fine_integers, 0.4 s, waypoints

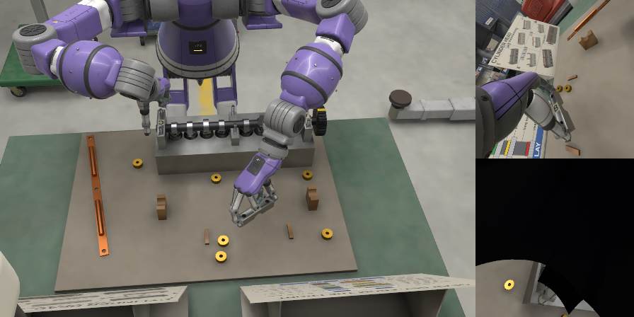R 396 -116 180, 0 0 -100, -97 25 0, 96, tips 15 -12 123, 24 106 124, 6 107 125, -10 40 66. L 639 112 99, 26 16 -95, -53 85 0, 91, tips 16 6 125, 23 -101 125, 6 -100 126, -11 -43 56. Base. Camera 1259 5 1001, -65 7 -76, 9 100 1
39561,-11568,17983,-19222,24846,-8,9600,1519,-1224,12272,2420,10572,12427,634,10658,12522,-984,4004,6575,63876,11184,9876,-7814,27301,1193,9143,1643,606,12471,2339,-10051,12525,611,-10024,12575,-1074,-4312,5581,0,0,0

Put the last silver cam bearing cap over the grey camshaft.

41859,-13887,18687,-12514,28811,10,9600,1539,-1204,12280,2414,10567,12429,631,10582,12499,-989,4070,6522,51044,9550,16327,-14521,24769,2217,7680,1576,-1854,12668,2272,-8739,12786,558,-9091,12608,-1077,-4319,5583,-1,11,2
